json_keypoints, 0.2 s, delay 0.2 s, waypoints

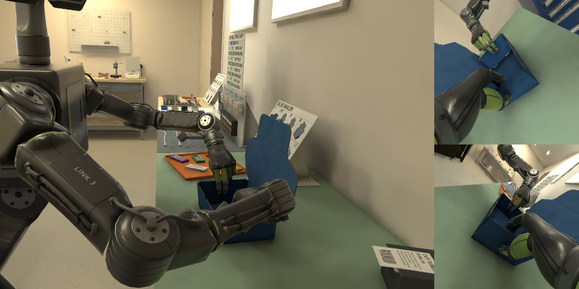R 498 -79 55, 7 38 -92, -12 92 37, 25, tips 15 32 125, 24 72 126, 6 72 126, -10 41 66, -22 39 60. L 486 163 50, 14 -8 -99, -7 99 -9, 4, tips 16 -48 121, 24 -67 126, 7 -67 126, -10 -43 55, -22 -42 51. Base. Camera 273 -841 473, 19 95 -26, 98 -18 4
{"right": {"points": [490.0, -124.5, 165.7, 500.6, -99.7, 46.6, 495.3, -58.0, 63.4], "thumb": [14.9, 31.7, 124.8], "index": [24.1, 72.4, 125.8], "middle": [6.4, 71.5, 126.0], "ring": [-10.0, 40.6, 66.1], "little": [-21.6, 39.3, 59.6]}, "left": {"points": [469.1, 173.2, 168.8, 485.3, 175.2, 49.3, 487.0, 151.5, 51.5], "thumb": [15.8, -47.9, 121.3], "index": [23.8, -66.6, 125.7], "middle": [6.9, -67.0, 125.6], "ring": [-10.1, -43.1, 55.4], "little": [-22.3, -41.6, 50.7]}, "base": [0.0, 0.0, 0.000]}

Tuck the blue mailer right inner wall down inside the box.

{"right": {"points": [490.5, -125.4, 165.2, 499.5, -88.9, 50.8, 497.2, -70.5, 58.3], "thumb": [17.4, 54.1, 116.5], "index": [22.6, 59.6, 122.3], "middle": [6.0, 58.7, 121.0], "ring": [-10.0, 40.6, 63.6], "little": [-20.6, 39.3, 57.6]}, "left": {"points": [469.0, 174.0, 159.6, 482.9, 174.3, 40.0, 484.3, 154.5, 41.8], "thumb": [15.9, -64.9, 112.3], "index": [21.8, -54.3, 121.4], "middle": [6.0, -56.5, 121.2], "ring": [-10.5, -43.4, 55.4], "little": [-21.5, -41.6, 51.5]}, "base": [-0.1, 0.1, 0.000]}
